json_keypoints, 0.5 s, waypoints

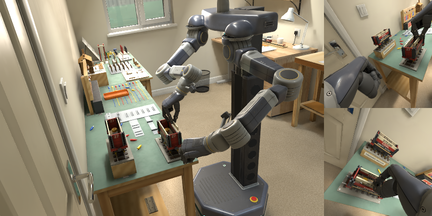R 402 181 152, 2 5 -100, 99 -14 2, 0, tips 15 38 125, 23 51 126, 6 53 126, -11 43 56, -22 41 51. L 432 469 145, 2 -39 -92, -84 49 -23, 0, tips 21 -44 81, 17 -48 125, 6 -44 74, -10 -40 66, -22 -39 60. Base. Camera 692 1175 719, -22 -87 -43, -95 29 -11
{"right": {"points": [399.7, 175.3, 272.1, 392.5, 182.3, 152.1, 412.3, 179.4, 152.4], "thumb": [14.7, 37.7, 124.9], "index": [23.2, 50.6, 125.7], "middle": [6.3, 53.2, 126.2], "ring": [-10.5, 43.1, 56.1], "little": [-22.0, 41.4, 51.1]}, "left": {"points": [430.2, 516.1, 255.4, 423.9, 474.2, 142.7, 440.7, 464.3, 147.2], "thumb": [20.7, -44.3, 80.6], "index": [17.1, -48.0, 124.6], "middle": [5.8, -43.9, 74.2], "ring": [-10.1, -40.2, 66.2], "little": [-22.1, -39.0, 59.9]}, "base": [0.0, 0.0, 0.000]}

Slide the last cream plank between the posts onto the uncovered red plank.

{"right": {"points": [399.7, 176.5, 279.0, 392.5, 182.3, 158.9, 412.3, 179.5, 159.3], "thumb": [17.8, 53.7, 119.7], "index": [22.4, 46.8, 123.8], "middle": [5.8, 47.3, 123.5], "ring": [-10.7, 43.4, 55.9], "little": [-21.2, 40.6, 51.9]}, "left": {"points": [430.1, 515.8, 255.6, 423.9, 474.0, 142.9, 440.7, 464.1, 147.4], "thumb": [20.7, -44.4, 80.7], "index": [16.9, -48.2, 124.7], "middle": [5.8, -43.9, 74.1], "ring": [-9.5, -40.4, 65.9], "little": [-22.1, -39.1, 59.8]}, "base": [0.0, -0.2, 0.000]}
